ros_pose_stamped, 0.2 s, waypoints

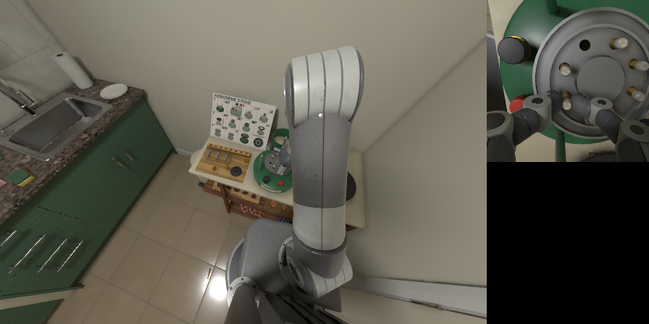R 495 78 957, 9 12 -99, 98 -20 6, 6, tips 0 -17 175, 30 95 176, 0 12 177, -30 96 176. Base. Camera 8 173 1709, 53 12 -84, 23 -97 0
pose: {position: {x: 0.4954, y: 0.0780, z: 0.9566}, orientation: {x: -0.771, y: -0.633, z: -0.074, w: 0.019}}
gripper: {position: 0.0057}
thumb: {thumb_x: 0.0000, thumb_y: -0.0166, thumb_z: 0.1753}
index: {index_x: 0.0303, index_y: 0.0947, index_z: 0.1760}
middle: {middle_x: 0.0000, middle_y: 0.0124, middle_z: 0.1775}
ring: {ring_x: -0.0303, ring_y: 0.0957, ring_z: 0.1763}
base: {forward: 0.0000, left: 0.0000, turn_left: 0.000}

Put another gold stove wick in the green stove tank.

pose: {position: {x: 0.4955, y: 0.0781, z: 0.9580}, orientation: {x: -0.771, y: -0.633, z: -0.074, w: 0.018}}
gripper: {position: 0.0051}
thumb: {thumb_x: 0.0000, thumb_y: -0.0176, thumb_z: 0.1752}
index: {index_x: 0.0303, index_y: 0.0949, index_z: 0.1760}
middle: {middle_x: 0.0000, middle_y: 0.0134, middle_z: 0.1775}
ring: {ring_x: -0.0303, ring_y: 0.0954, ring_z: 0.1764}
base: {forward: -0.0001, left: 0.0000, turn_left: 0.000}
